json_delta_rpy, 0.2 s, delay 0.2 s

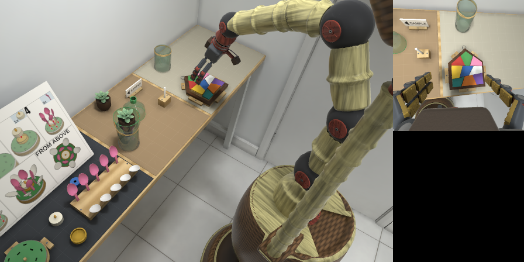R 617 -87 150, 35 -4 -94, 24 -96 14, 132. Camera -65 672 950, 44 -49 -76, -66 -75 10

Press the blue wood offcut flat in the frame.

{"done": true}
